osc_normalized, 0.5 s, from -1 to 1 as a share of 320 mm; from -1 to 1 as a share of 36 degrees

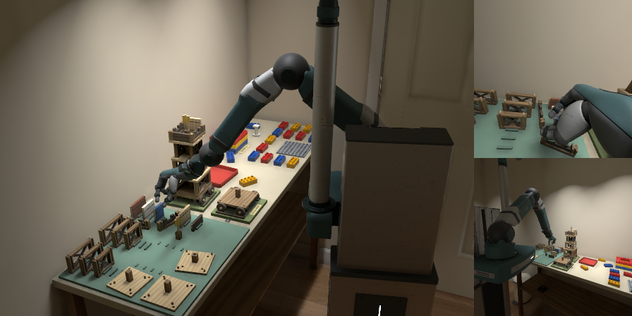R 81 669 126, -38 35 -86, 60 80 6, 11, tips 15 29 124, 15 65 126, 7 43 74. Base. Camera -1206 172 931, 88 17 -44, 17 -98 -3

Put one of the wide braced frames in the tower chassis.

[0.000, 0.001, 0.000, 0.000, 0.000, 0.000, 0.77, 0.000, 0.000, 0.000, 0.000, 0.000, 0.000, 0.000, 0.000, 0.000, 0.400, 0.042, 0.349]
